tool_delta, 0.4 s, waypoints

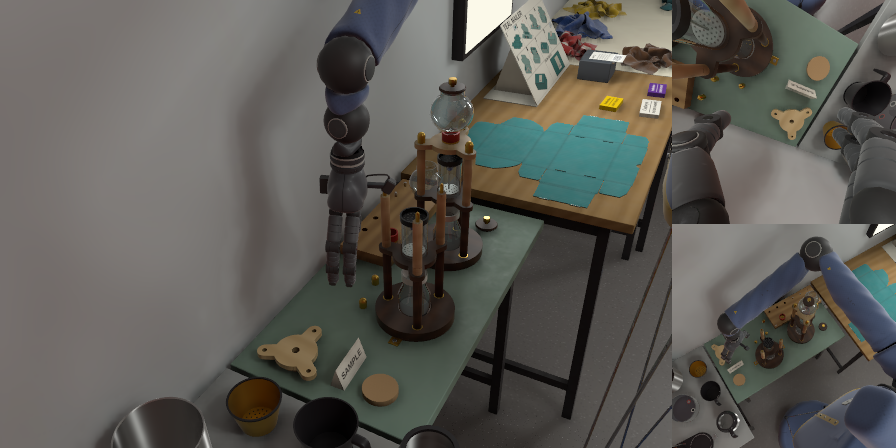R -25 720 975, -5 100 -1, -17 -2 -98, 141, tips 0 -83 177, 15 81 178, -15 81 178. Base. Camera 946, -4 56 83, 100 7 0

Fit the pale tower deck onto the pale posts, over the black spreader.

R418541614500504446501t500500500i500500500m500500500
